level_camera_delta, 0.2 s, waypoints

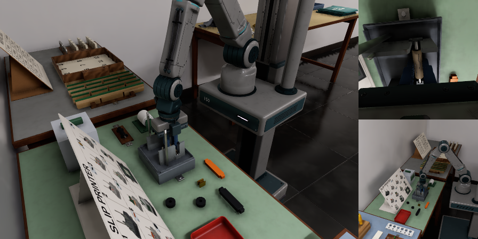R -42 547 661, 0 100 0, 85 0 53, 17. Base. Camera 610, -1 55 83, 100 2 0

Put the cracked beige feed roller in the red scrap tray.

R500494500500500500483 B500500500
